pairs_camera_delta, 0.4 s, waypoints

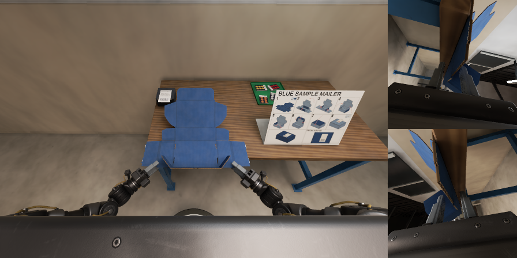R 205 189 738, -70 -58 42, 0 59 81, 32. L -191 187 741, 71 -57 41, 0 -59 -81, 32. Base. Head 0 54. Camera 711, 0 -59 -81

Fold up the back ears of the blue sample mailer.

R: position x=+45 y=+27 z=-38 grip=+7 | L: position x=-47 y=+26 z=-38 grip=+7 | base forward=+0 left=+0 turn_left=+0.0 | head pan=-0.1 tilt=+0.0
